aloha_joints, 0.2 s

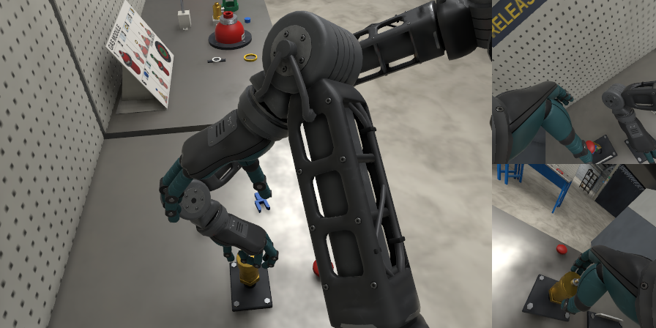R joints 60 22 -81 65 96 -97 -127, 477 -120 976, 1 2 -100, -98 22 -1, 59, tips 15 10 124, 23 84 125, 6 84 125, -10 40 66. L joints 63 10 -51 108 29 -115 60, 509 -12 1300, 0 0 -100, -100 0 0, 96, tips 15 12 123, 21 -106 124, 4 -106 125, -13 -107 122. Torso joints 545. Base. Camera 486 322 1669, -3 -73 -69, -100 8 -5
[1.096, 0.172, -0.895, 1.892, 0.501, -2.010, 1.044, 1.00, 0.015, 0.012, 0.123, 0.021, -0.106, 0.124, 0.004, -0.106, 0.125, -0.013, -0.107, 0.122, 1.049, 0.387, -1.407, 1.128, 1.681, -1.692, -2.208, 0.61, 0.015, 0.010, 0.124, 0.023, 0.084, 0.125, 0.006, 0.084, 0.125, -0.010, 0.040, 0.066, 0.545, 0.000, 0.000, 0.000]

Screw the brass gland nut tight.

[1.097, 0.171, -0.893, 1.891, 0.503, -2.010, 1.044, 1.00, 0.015, 0.012, 0.123, 0.021, -0.106, 0.124, 0.004, -0.106, 0.125, -0.013, -0.107, 0.122, 1.112, 0.304, -1.520, 1.089, 1.604, -1.805, -2.500, 0.52, 0.015, 0.015, 0.124, 0.023, 0.079, 0.125, 0.006, 0.079, 0.125, -0.010, 0.040, 0.066, 0.544, 0.000, 0.000, 0.000]
